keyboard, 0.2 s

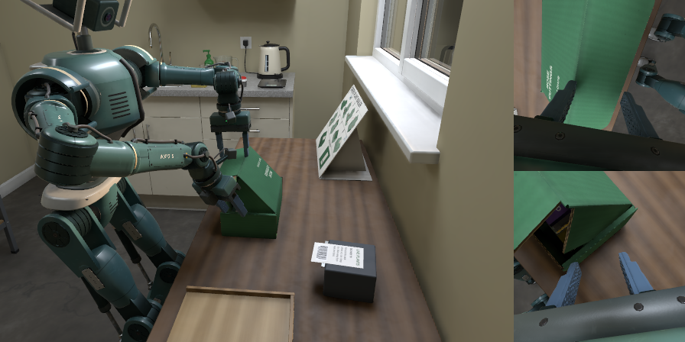R -71 510 883, 40 87 30, 79 -16 -59, 54. L -75 420 1066, 6 100 1, -99 6 12, 63. Base. Camera 618, -1 41 91, 100 2 0

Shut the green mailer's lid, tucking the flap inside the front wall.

R> a2 f2 w8 q7 j3
